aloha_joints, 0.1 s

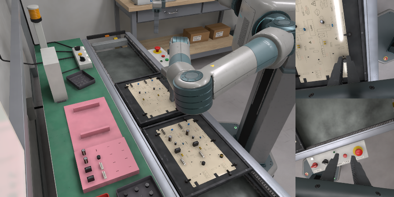R joints 93 52 -81 119 -82 99 -113, 516 -258 151, 0 0 -100, 2 -100 0, 36. L joints 83 45 -95 137 -101 86 31, 415 182 4, 0 0 -100, -88 -48 0, 11. Torso joints 615. Base. Camera 491 1034 662, 4 -79 -62, -100 -6 1
[1.454, 0.789, -1.664, 2.391, -1.762, 1.507, 0.545, 0.09, 1.631, 0.899, -1.410, 2.083, -1.438, 1.730, -1.965, 0.28, 0.615, 0.000, 0.000, 0.000]

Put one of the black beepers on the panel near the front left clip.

[1.451, 0.790, -1.667, 2.392, -1.766, 1.507, 0.546, 0.07, 1.632, 0.898, -1.410, 2.082, -1.437, 1.731, -1.965, 0.28, 0.615, 0.000, 0.000, 0.000]
